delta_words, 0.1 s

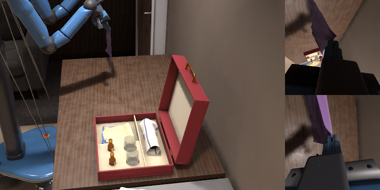R -197 826 2077, 38 79 49, 84 -52 18, 2. L -251 828 2341, 54 74 -40, 84 -51 18, 2. Base. Camera 1172, 1 53 85, 100 -1 0

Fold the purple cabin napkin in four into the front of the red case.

R down 1 near 1 tipaway 0 close 2 L away 1 tipaway 0 open 3
